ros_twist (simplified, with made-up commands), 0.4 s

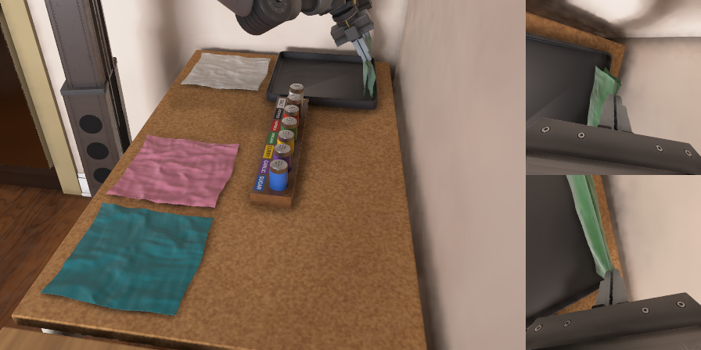R 674 -26 132, 51 -14 -85, 82 -21 53, 2. L 719 149 133, 51 -13 -85, 82 -22 53, 2. Base. Camera 252 -1271 677, 8 79 -61, 100 -10 0

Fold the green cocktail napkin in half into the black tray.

right_twist: {linear: {x: -0.053, y: 0.015, z: -0.042}, angular: {x: 0.00, y: 0.00, z: 0.00}}
right_gripper: {position: 0.000}
left_twist: {linear: {x: -0.050, y: 0.012, z: -0.041}, angular: {x: 0.00, y: 0.00, z: 0.00}}
left_gripper: {position: 0.000}
cmd_vel: {linear: {x: 0.000, y: 0.000}, angular: {z: 0.000}}
